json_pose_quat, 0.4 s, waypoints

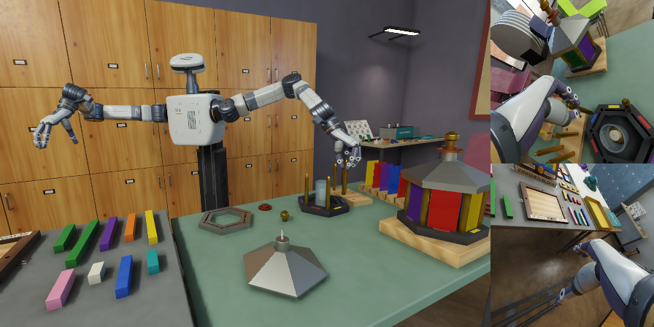R 601 -271 283, 0 0 -100, 100 0 0, 96, tips 15 -12 123, 21 106 124, 4 106 125, -13 107 122, -28 104 102. L 275 785 169, 0 0 -100, -27 -96 0, 5, tips 15 -34 124, 24 -52 125, 6 -56 125, -10 -43 56, -22 -42 51. Base. Camera 1184 739 368, -91 -36 -21, -36 93 -4
{"right": {"position": [0.601, -0.271, 0.283], "rotation": [0.000, 0.707, 0.707, 0.000], "gripper": 0.096, "thumb": [0.015, -0.012, 0.123], "index": [0.021, 0.106, 0.124], "middle": [0.004, 0.106, 0.125], "ring": [-0.013, 0.107, 0.122], "little": [-0.028, 0.104, 0.102]}, "left": {"position": [0.275, 0.785, 0.169], "rotation": [0.000, 0.990, -0.139, 0.000], "gripper": 0.005, "thumb": [0.015, -0.034, 0.124], "index": [0.024, -0.052, 0.125], "middle": [0.006, -0.056, 0.125], "ring": [-0.010, -0.043, 0.056], "little": [-0.022, -0.042, 0.051]}, "base": [0.000, 0.000, 0.000]}

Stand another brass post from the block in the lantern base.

{"left": {"position": [0.300, 0.778, 0.144], "rotation": [0.000, 0.990, -0.139, 0.001], "gripper": 0.000, "thumb": [0.016, -0.041, 0.122], "index": [0.023, -0.049, 0.124], "middle": [0.006, -0.053, 0.124]}}
